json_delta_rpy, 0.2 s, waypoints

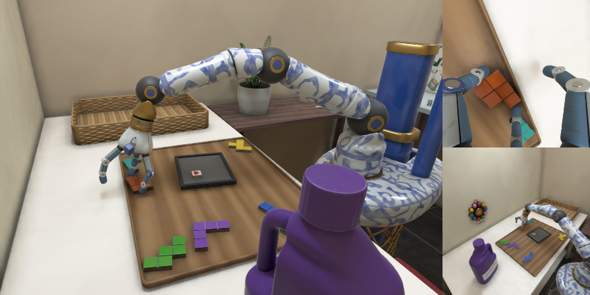R 669 -350 33, 34 -5 -94, 30 -94 16, 101, tips 0 -59 147, 51 29 147, -50 30 147. Camera 962 347 471, -61 -67 -42, -75 67 2

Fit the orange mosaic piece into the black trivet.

{"arm": {"position": {"x": 0.1, "y": 0.0, "z": 0.0}, "grip": 0.66, "thumb": {"thumb_x": 0.0, "thumb_y": 10.0, "thumb_z": 0.0}, "index": {"index_x": 0.3, "index_y": 0.3, "index_z": 0.0}, "middle": {"middle_x": 8.0, "middle_y": -6.0, "middle_z": 0.0}}}
